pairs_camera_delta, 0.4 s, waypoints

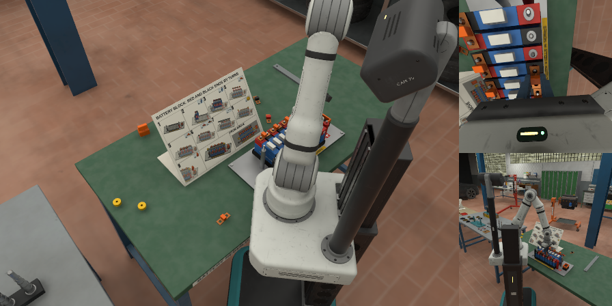R 278 -65 1343, 1 65 76, 64 58 -50, 19. Base. Camera 1117, -1 -65 -76

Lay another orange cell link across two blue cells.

position x=+0 y=+7 z=+8 rotation rx=+0.1 ry=+0.0 rz=+0.0 grip=-9 | base forward=+0 left=+0 turn_left=+0.0
